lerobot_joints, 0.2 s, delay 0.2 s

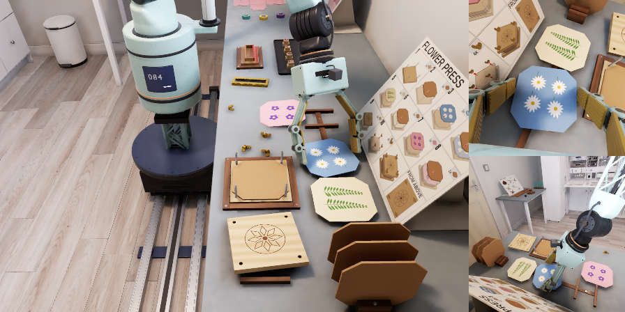R joints -45 45 109 -101 15 127, 728 576 30, 52 15 -84, 28 -96 0, 140. Torso joints 22. Base. Camera 1473 363 674, -75 -4 -65, -2 100 -4
{"j1.pos": -45.2, "j2.pos": 45.2, "j3.pos": 108.6, "j4.pos": -101.4, "j5.pos": 15.5, "j6.pos": 126.9, "grip.pos": 80, "t1.pos": 22.2, "forward.pos": 0.0, "left.pos": 0.0, "turn_left.pos": 0.0}

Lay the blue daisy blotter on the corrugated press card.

{"j1.pos": -45.0, "j2.pos": 44.7, "j3.pos": 109.0, "j4.pos": -102.0, "j5.pos": 15.7, "j6.pos": 127.6, "grip.pos": 74, "t1.pos": 22.2, "forward.pos": 0.0, "left.pos": 0.0, "turn_left.pos": 0.0}
